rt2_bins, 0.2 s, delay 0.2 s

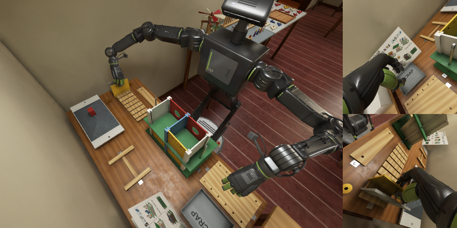R 429 -576 110, 25 -12 -96, 10 99 -10, 17, tips 15 31 124, 24 63 126, 6 63 125, -10 40 66, -21 39 60. L 493 370 309, 0 -1 -100, -95 32 -1, 21, tips 15 -29 124, 24 -64 126, 7 -65 125, -10 -41 66, -22 -39 60. Base. Camera 760 285 939, -42 -39 -82, -72 70 4

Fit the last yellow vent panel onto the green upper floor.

0 128 128 128 128 128 128 216 128 130 128 128 125 128 128 126 128 128 128 128 128 128 128 128 128 128 128 128 128 200 128 128 128 128 128 128 128 128 128 128 128 128 128 128 128 128 128 128
